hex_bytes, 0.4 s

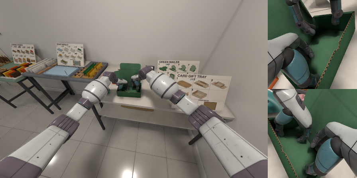R 12 571 675, -1 100 1, -48 -1 88, 53, tips 21 21 153, 30 95 155, 5 94 154. L -103 632 686, 2 100 -2, -67 0 -74, 54, tips 22 -21 152, 30 -98 154, 6 -93 153. Base. Head 4 42. Camera 1434, 0 66 75, 100 0 0

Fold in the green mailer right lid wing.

7F67F3AAB8427F37938CF8008008008008008008008008008008008008008008008B1800800800800800800800800800800800800800800
